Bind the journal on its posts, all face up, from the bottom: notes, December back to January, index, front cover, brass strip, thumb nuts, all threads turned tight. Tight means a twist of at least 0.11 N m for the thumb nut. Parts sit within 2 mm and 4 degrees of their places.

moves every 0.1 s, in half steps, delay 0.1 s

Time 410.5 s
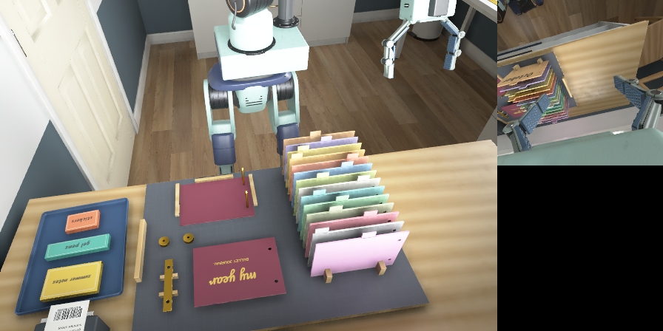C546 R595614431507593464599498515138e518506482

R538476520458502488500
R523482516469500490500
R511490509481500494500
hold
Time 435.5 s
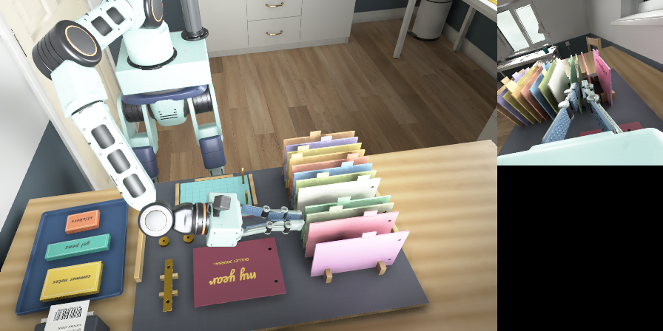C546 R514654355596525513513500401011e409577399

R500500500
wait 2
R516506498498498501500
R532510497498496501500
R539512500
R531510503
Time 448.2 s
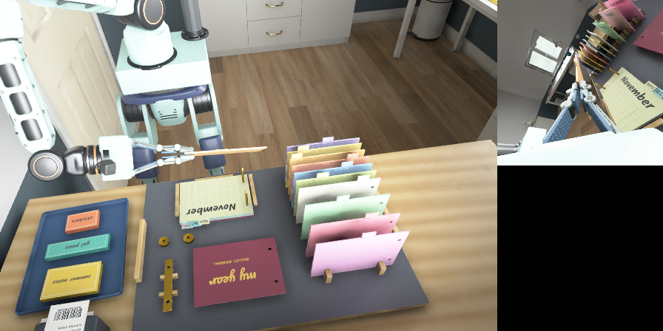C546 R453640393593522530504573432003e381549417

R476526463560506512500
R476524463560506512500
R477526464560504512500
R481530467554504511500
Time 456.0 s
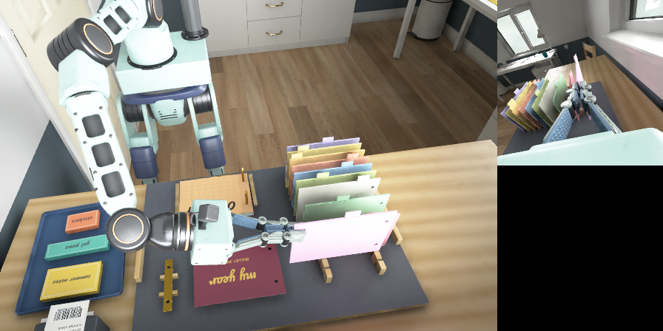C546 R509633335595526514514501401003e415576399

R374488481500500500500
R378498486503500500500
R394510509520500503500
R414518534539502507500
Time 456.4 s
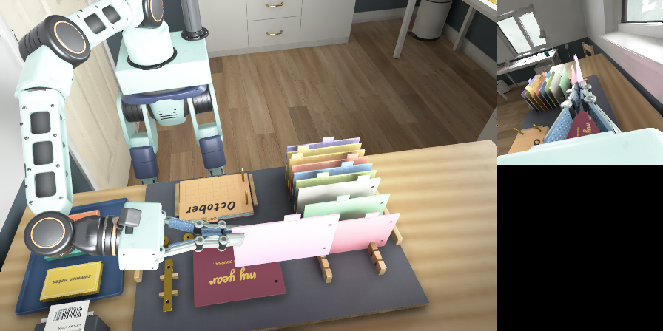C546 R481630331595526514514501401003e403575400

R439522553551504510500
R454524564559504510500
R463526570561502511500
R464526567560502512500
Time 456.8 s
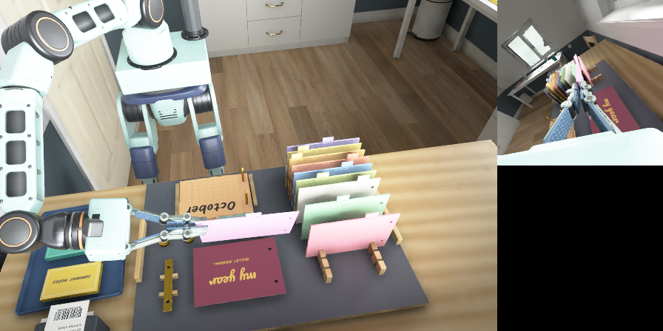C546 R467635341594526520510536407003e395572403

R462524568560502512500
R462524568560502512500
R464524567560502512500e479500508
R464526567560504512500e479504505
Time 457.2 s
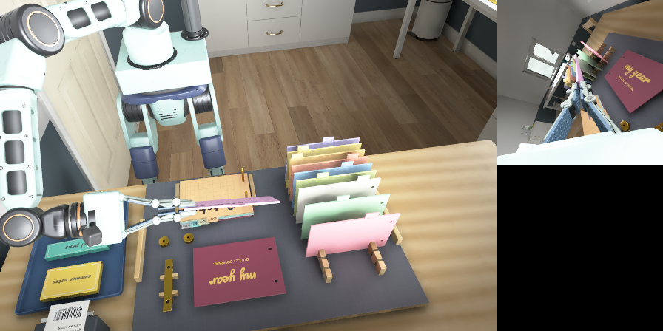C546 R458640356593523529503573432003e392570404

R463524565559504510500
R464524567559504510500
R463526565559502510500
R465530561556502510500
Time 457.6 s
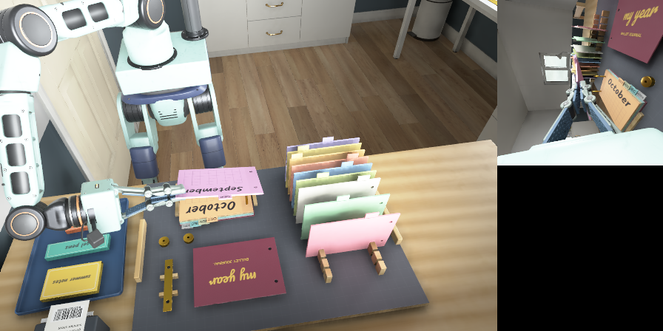C546 R451645370592516535494595471003e387570406

R477544541537502508500
R489556520517500503500
R497552507506498501500
R501536502
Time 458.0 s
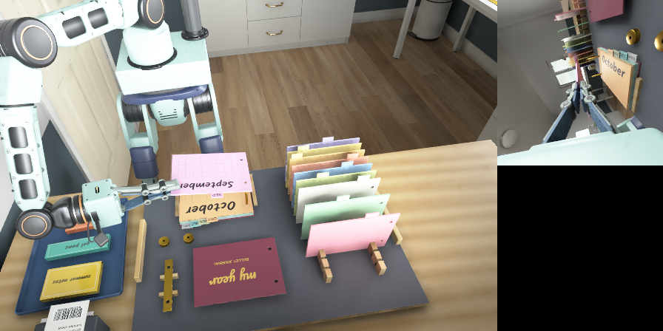C546 R445654379592510537489599499003e386576405

R501516502
R500504500
hold
hold
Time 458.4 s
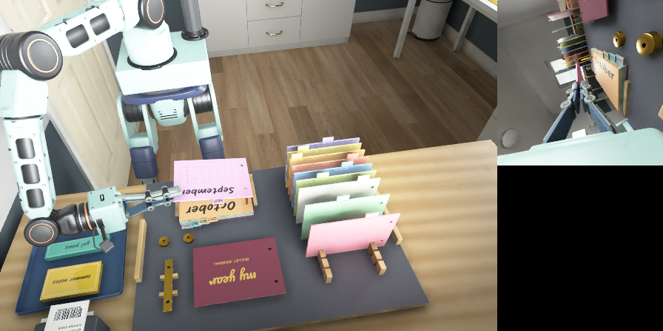C546 R445659380592510538489599500003e386580404

hold
R500502500
R500506500499502498500
R500510500
R500510500
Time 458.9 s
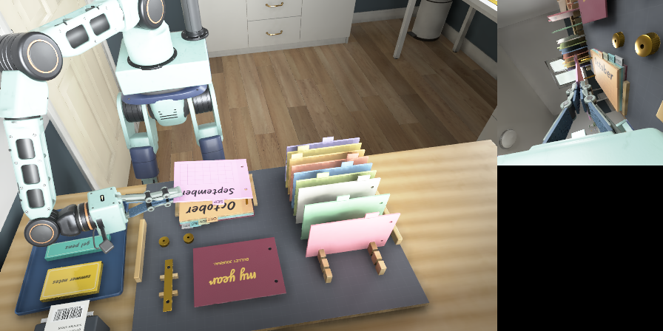C546 R445660380592510537489599499003e386581404

R500512500
R500512500
R500512500
R500510500
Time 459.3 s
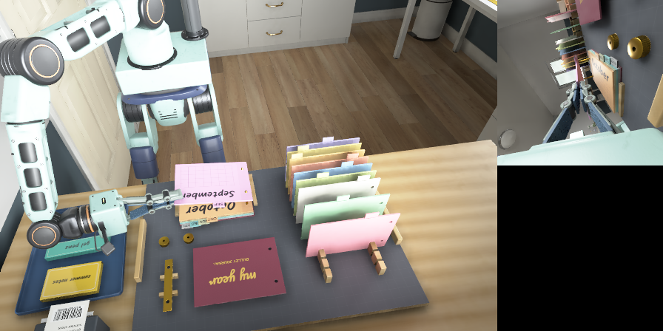C546 R445663380592510537489599499003e386583404

R500512500
R500508500
R500504500
hold
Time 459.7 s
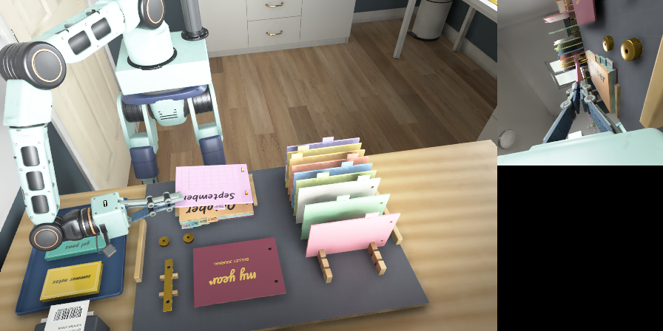C546 R445665380592510537489599499003e386585404

hold
R500512500500500503500
R501524502500500507525
R501528502500500507500
R501522502499500506500
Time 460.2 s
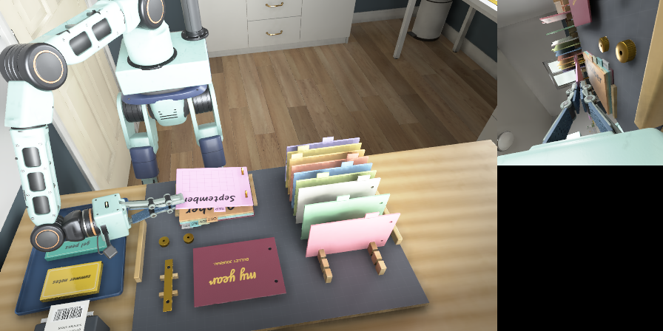C546 R445667380592513537487599499007e387586404

R501514502
R497504500
R479496491
R461486483
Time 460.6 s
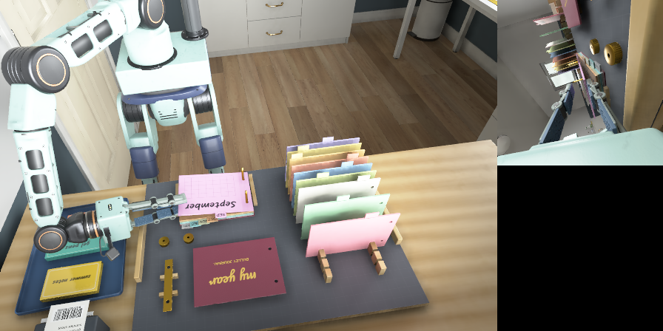C546 R445671380592515537484599498031e387587403

R464450484
R482412485494500499493
R525394480475498496500
R565400471457494491488
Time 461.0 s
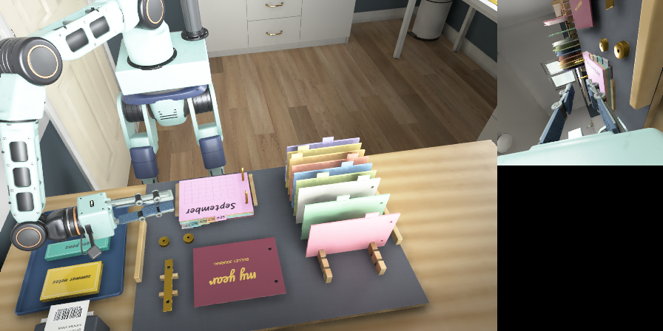C546 R439660377592516536485599497029e385580405

R594406463443492489500
R602420460438492488494
R609444457432494487500
R619470453427494483500
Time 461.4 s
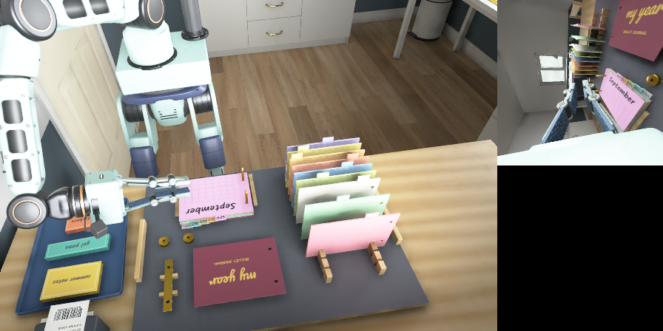C546 R456640369592523533492591458013e391561407

R620502452427494483500e526508489
R619530450427494483500
R619548450424494482500
R618558452427496483503
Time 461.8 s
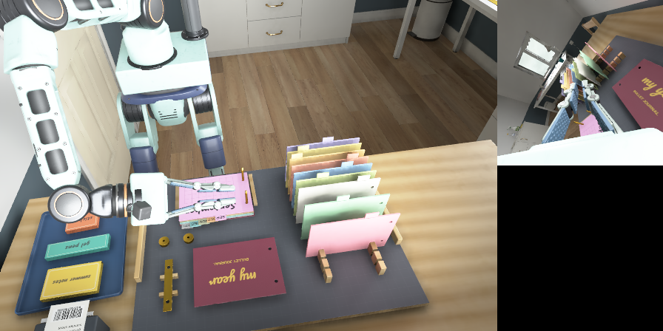C546 R482639359593527525505556417013e398561405

R614560457432496484500
R606556462442498487500
R586544476460500492496
R559528493480502497500
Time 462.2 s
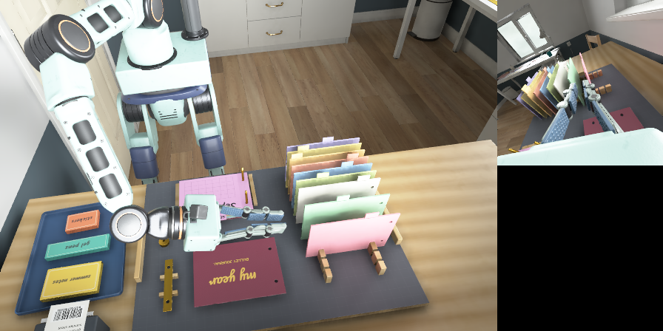C546 R507650350595526516514509401016e408576399

R529512499
hold
R499502498
hold
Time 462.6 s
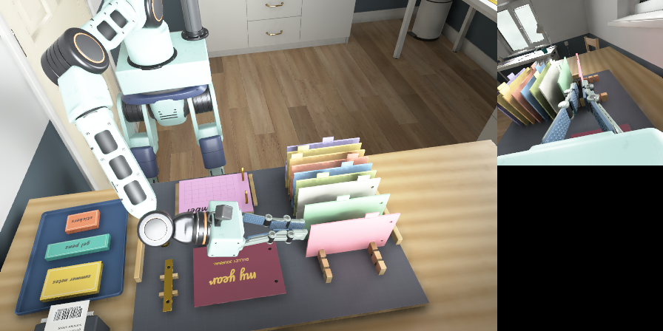C546 R515654349596526513513500401012e412580398

hold
hold
R516504498
R532508497500498500500
R539510500
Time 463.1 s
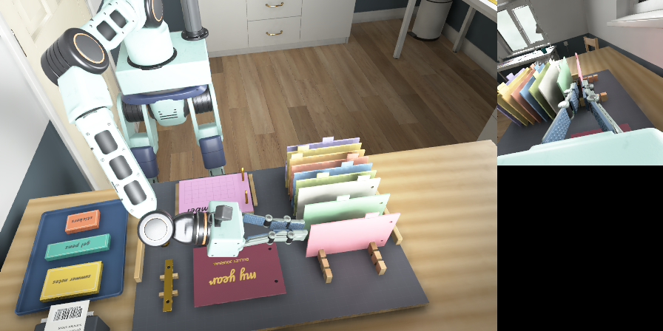C546 R516654349596526512513500401012e413581398

R533508501
R518504502
hold
hold
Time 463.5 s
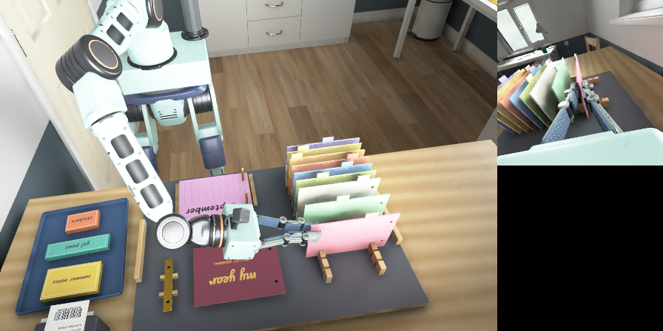C546 R523656349596526514514500401012e418584398

R498500501500500500489
hold
R500500500
hold
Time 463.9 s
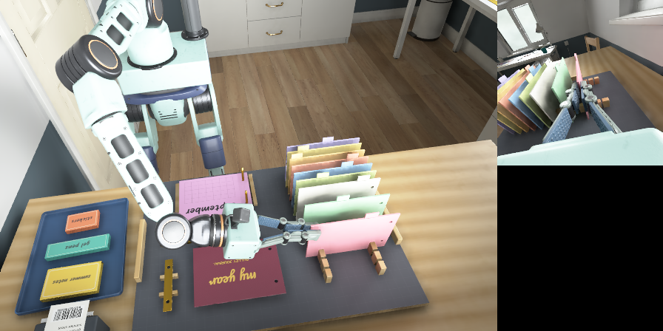C546 R522656350596526514514500401004e417584398

hold
hold
R499472496
R497442495
R480410492
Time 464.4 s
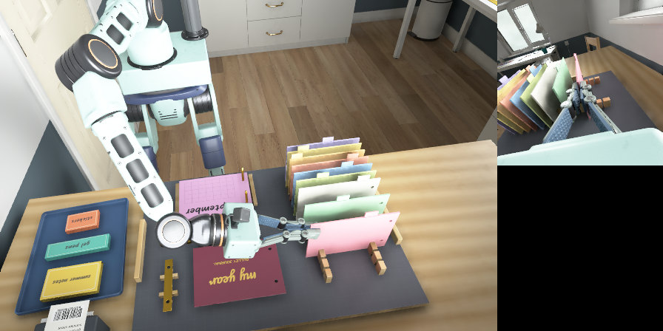C546 R522655350596526514514501401003e417582398

R457398491
R424412490
R396440488
R377464481
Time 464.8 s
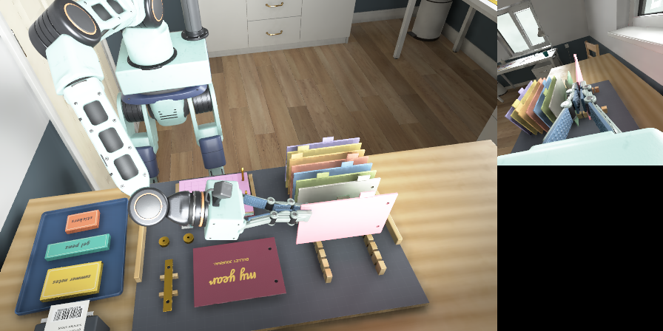C546 R514636348595527513513500401003e410567401

R374478484
R371490483
R376498487504500499500
R391510501520500503500
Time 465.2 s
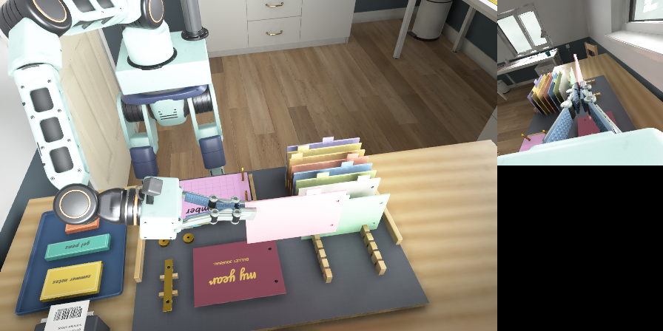C546 R487630344596526513514500401003e397562405

R413518522539502507500
R439524538550504509500
R457526547556504510500
R465526551560502512500
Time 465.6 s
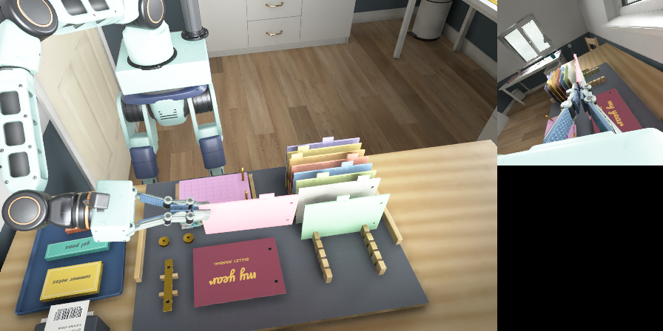C546 R467633348595527517511525404003e391563407

R465528551561502511500
R465528551561504511500
R465526551561504511500
R466524549559504510500
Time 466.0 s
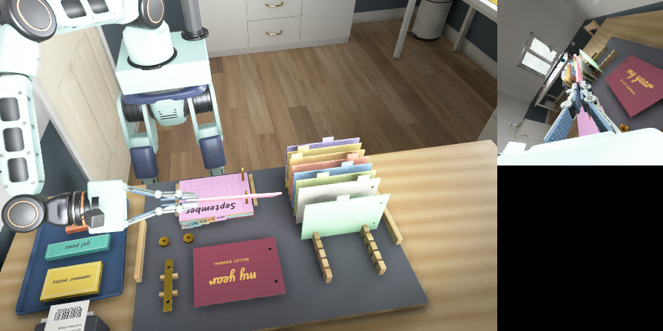C546 R459639359593524526505565424003e390564407

R466526549559502510500
R464526550559502510500
R465526551561504511500
R467526550560504512500e486520500
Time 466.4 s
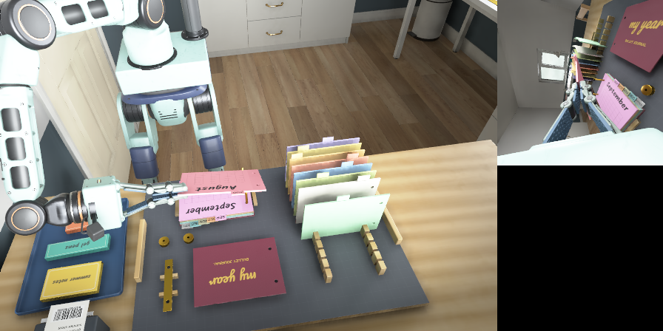C546 R452644370593518533497592460003e388567406

R469528546556502510500
R477544531536502506500
R490558514518500502500
R499552506
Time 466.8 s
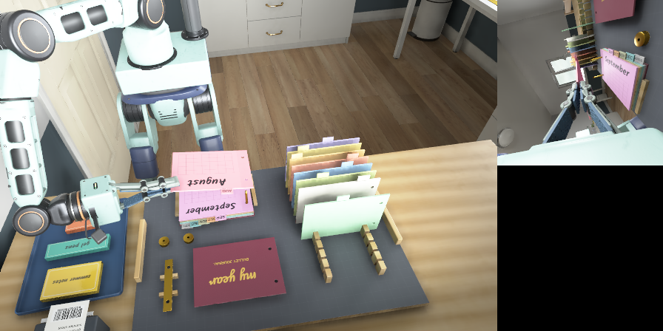C546 R445651379593511536489599497003e385573406

R501536502
R500516500
hold
hold
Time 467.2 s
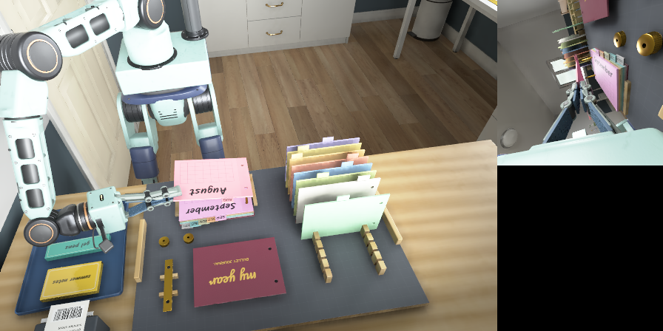C546 R445659380592510537490599499003e386581404

hold
R500502500
R500504500
R499506498501500502500
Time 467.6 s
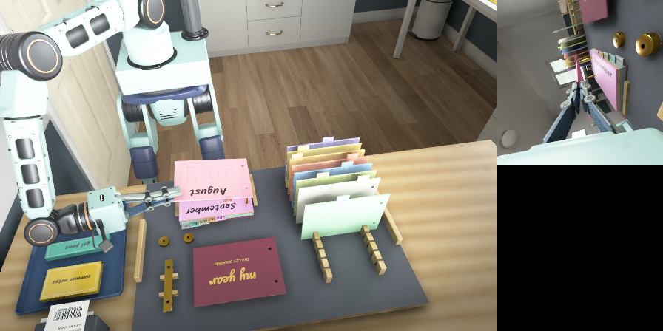C546 R445660380592510537489599499003e386581404

R499508498
R500512500
R501512502
R500512500
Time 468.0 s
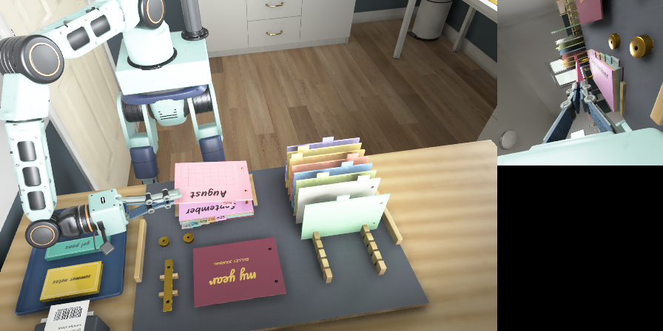C546 R445662380592511537489599500003e386582404

R500510500
R500512500
R500510500
R500506500
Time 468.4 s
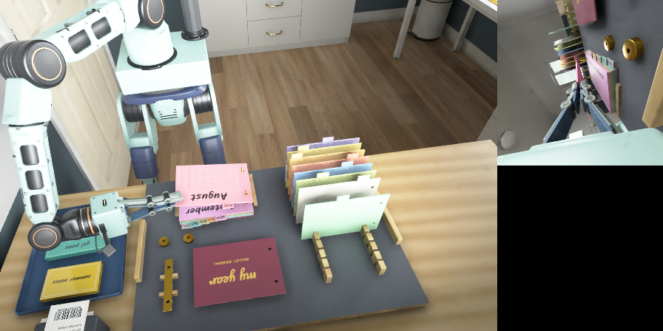C546 R445664380592511537488599500003e386584404

R500502500
hold
hold
R500510500500500500500
R501522502500500503520
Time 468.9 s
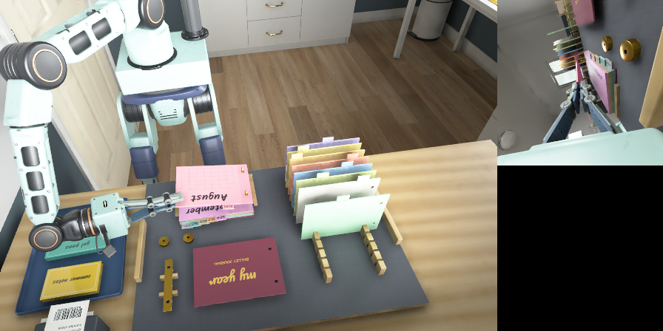C546 R445665380592511537488599500003e386585404

R501526502499500506500
R500522500499500506500
R500512500
R497504500
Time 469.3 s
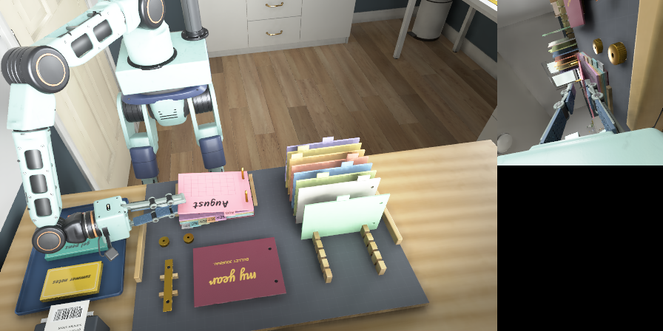C546 R445670380592514537485599499026e387588403

R480498492
R462488485
R462454485
R480418489494500499495
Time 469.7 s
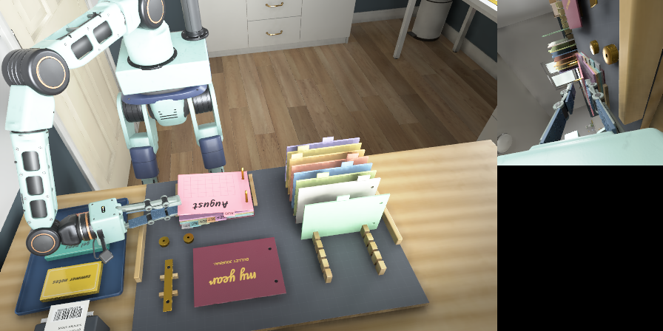C546 R441669378592514537485599499026e386589404

R520398498475496496500
R561394506457494491491
R590404513443492489500
R601418515434492486496
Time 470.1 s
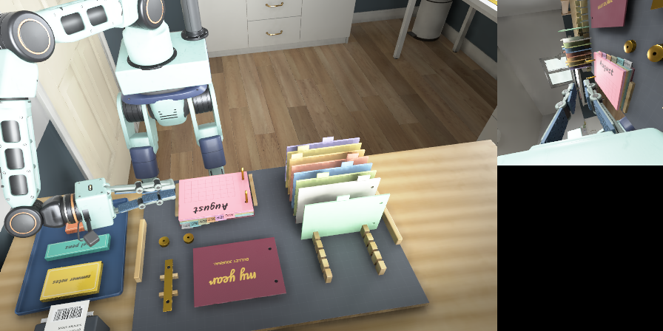C546 R445649377592518536488598482016e386568407

R606442516430490483500
R606470518428492485500e512448521
R609504519427492483500
R605530521427494483500
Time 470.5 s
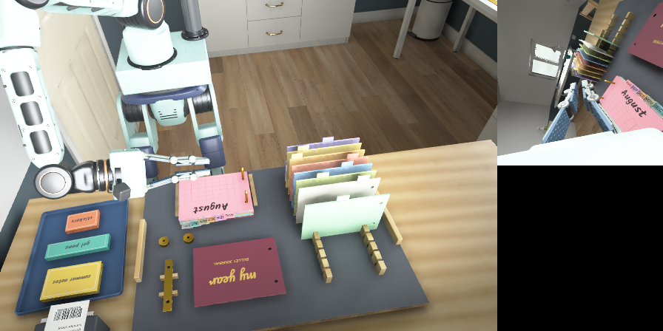C546 R467637381592525530500576435012e391550412

R608548522429494482500
R608558525429494482500
R607560523432496484500
R600554520441498485500
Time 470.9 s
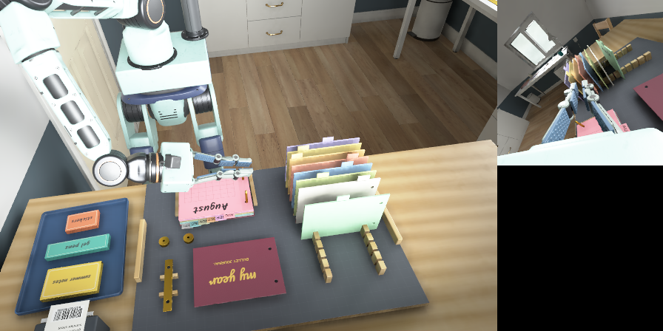C546 R491645386594527521512531406012e391555410

R582540516460498492500
R557524509483500497500
R530512504
hold
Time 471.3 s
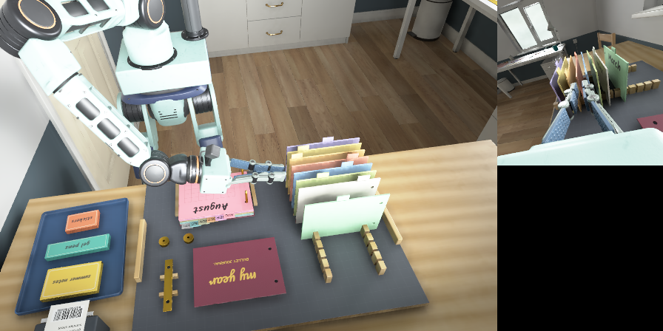C546 R508654390595525515515501401012e393567405

hold
hold
R516504501498500501500
R531508505
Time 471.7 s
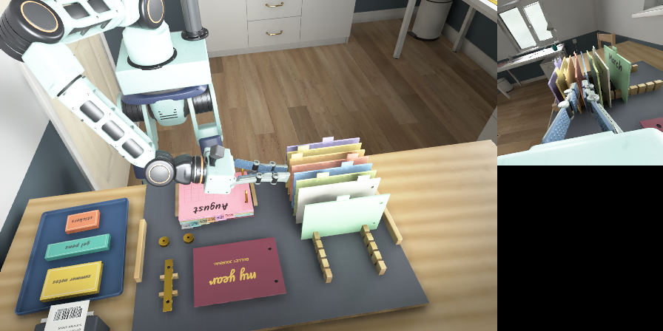C546 R509654390596526515515501401012e393568404

R536510506
R530508504
R518504502
hold
